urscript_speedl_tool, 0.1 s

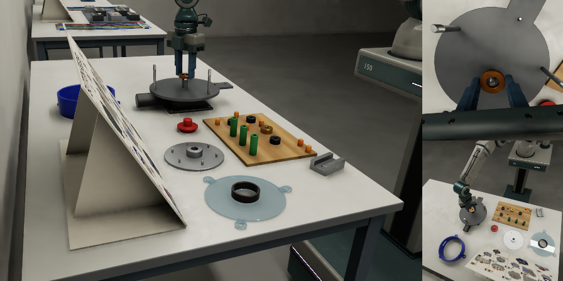R -64 329 1185, 0 100 0, 78 0 -62, 39. Base. Camera 431, 2 42 91, 100 -4 0

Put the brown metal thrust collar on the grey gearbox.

speedl(in_tool([0.000, -0.001, 0.022, 0.00, 0.00, 0.00]), a=5)
rq_move(188)
set_base([0.000, 0.000, 0.00])
